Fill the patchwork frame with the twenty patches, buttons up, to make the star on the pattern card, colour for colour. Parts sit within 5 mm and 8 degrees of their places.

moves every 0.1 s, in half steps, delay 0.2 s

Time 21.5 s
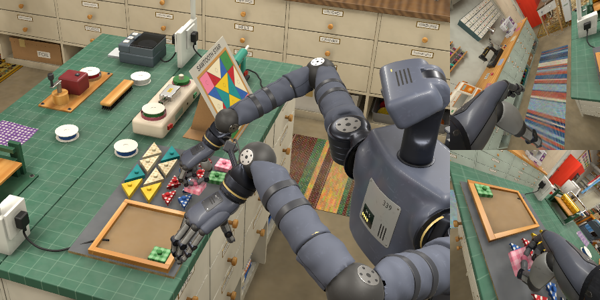C534 R476784624500600500404500471002t518533606i519557608m507543566r490540558l479541553e567715669 L491723496500600500594500534096t515512623i521394624m504394625r487393622l472396602e555695437

R401498412
R401500412502498501500m500501499r499501499l500501499e384524448
R400500410500498503500e389516438
R398500412500496503500
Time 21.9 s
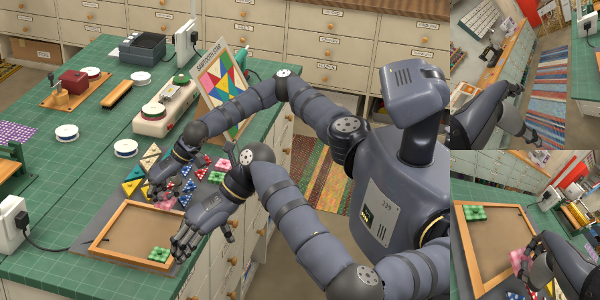C534 R455784605501600500405501469002t517534606i519557608m507544564r490541557l479541552e542721660 L491723496500600500594500534096t515512623i521394624m504394625r487393622l472396602e555695437

R400502413m500501499r500501499
R406506418500498500500
R418510426499498502500
R438514446500498503500
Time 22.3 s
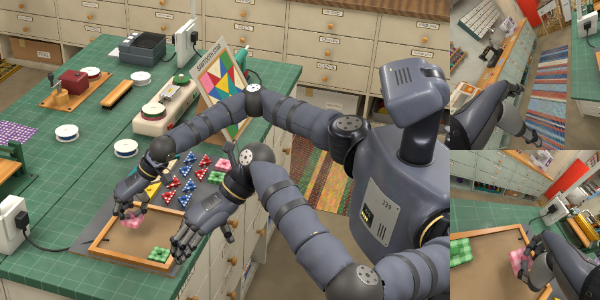C534 R434785586501600500406501467003t517534606i519557608m507545563r490542556l478542551e521724642 L491723496500600500594500534096t515512623i521394624m504394625r487393622l472396602e555695437

R461516466
R481510486
hold
hold
